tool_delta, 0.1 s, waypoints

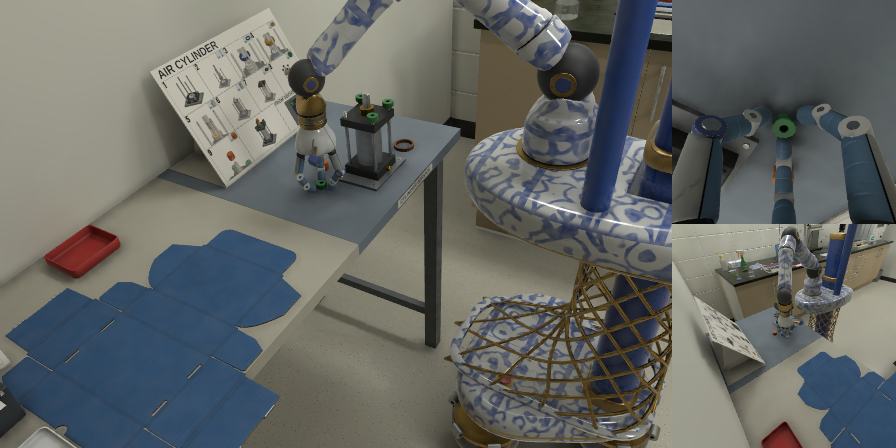R -106 745 1109, 0 100 0, -86 0 50, 31, tips 0 -23 146, 21 12 146, -21 12 147. Base. Camera 1580, -6 61 79, 100 10 0

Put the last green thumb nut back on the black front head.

R500500500500500500486t500507500i493497500m506497500 B500500500
